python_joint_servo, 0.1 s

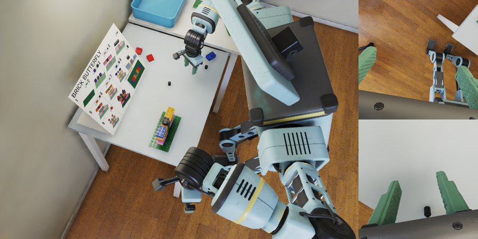R joints 101 78 -104 134 -111 73 24, 319 -333 823, -1 0 -100, 59 -81 0, 50. L joints 15 127 28 111 130 -90 34, 386 355 1177, 0 0 -100, 0 -100 0, 110. Torso joints 428. Base. Camera 458 553 2023, -6 -45 -89, -100 2 5
right.servo_j([1.764, 1.360, -1.817, 2.346, -1.943, 1.277, 0.421])
right.gripper.move(0.050)
left.servo_j([0.264, 2.224, 0.491, 1.946, 2.270, -1.564, 0.593])
left.gripper.move(0.110)
torso.move(0.428)
base.move(0.000, 0.000, 0.000)

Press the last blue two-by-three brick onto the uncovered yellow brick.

right.servo_j([1.719, 1.546, -1.840, 2.385, -1.986, 1.217, 0.289])
left.servo_j([0.264, 2.224, 0.491, 1.946, 2.269, -1.564, 0.593])
